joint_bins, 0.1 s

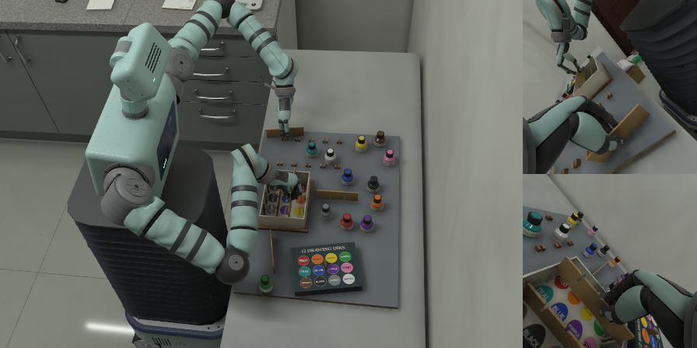R joints 62 29 -59 123 70 -131 126, 439 -14 92, 9 0 -100, 99 8 9, 0, tips 12 33 104, 17 44 105, 3 43 105. L joints 52 92 -66 119 130 -48 -47, 380 274 48, 0 0 -100, -16 99 0, 14, tips 13 -26 105, 18 -53 106, 3 -53 106. Torso joints 230. Base. Camera 623 -1014 1482, -16 60 -78, 99 15 -9

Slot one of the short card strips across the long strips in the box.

126 128 126 127 122 133 125 0 128 128 128 128 128 128 128 128 128 128 128 128 128 128 128 128 44 128 128 128 128 128 128 128 128 128 128 128 128 128
